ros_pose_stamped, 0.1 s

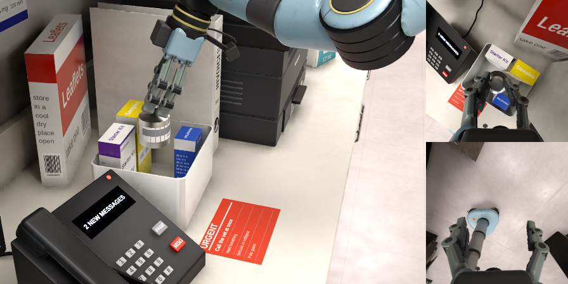R 516 -240 215, 0 0 -100, 0 -100 0, 104. L 399 705 194, 2 41 -91, 100 -4 0, 29. Camera -493 911 634, 82 -29 -49, -32 -95 3
right_pose: {position: {x: 0.5163, y: -0.2400, z: 0.2147}, orientation: {x: 1.000, y: 0.000, z: -0.001, w: 0.001}}
right_gripper: {position: 0.1040}
left_pose: {position: {x: 0.3988, y: 0.7046, z: 0.1938}, orientation: {x: -0.707, y: -0.676, z: -0.150, w: 0.144}}
left_gripper: {position: 0.0291}

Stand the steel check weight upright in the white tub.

right_pose: {position: {x: 0.5157, y: -0.2408, z: 0.2147}, orientation: {x: 1.000, y: 0.000, z: 0.000, w: 0.000}}
left_pose: {position: {x: 0.3987, y: 0.7032, z: 0.1947}, orientation: {x: -0.706, y: -0.676, z: -0.152, w: 0.145}}
left_gripper: {position: 0.0184}
